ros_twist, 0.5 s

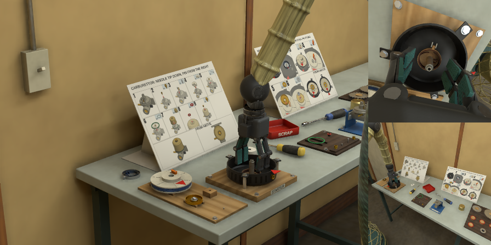R 617 -157 68, 0 0 -100, -100 9 0, 69. Camera -314 1297 809, 60 -73 -34, -77 -63 -1

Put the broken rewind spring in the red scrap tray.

twist: {linear: {x: -0.001, y: -0.002, z: -0.047}, angular: {x: 0.00, y: 0.00, z: -0.01}}
gripper: {position: 0.029}
